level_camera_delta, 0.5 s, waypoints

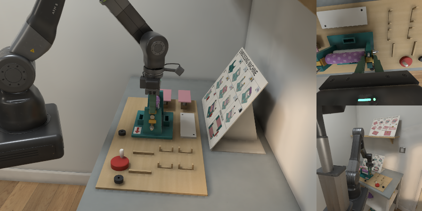R -4 475 960, 0 100 0, -6 0 -100, 24. Base. Camera 600, 1 44 90, 100 -3 0

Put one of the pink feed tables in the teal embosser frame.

R500501501500500500528 B500500500
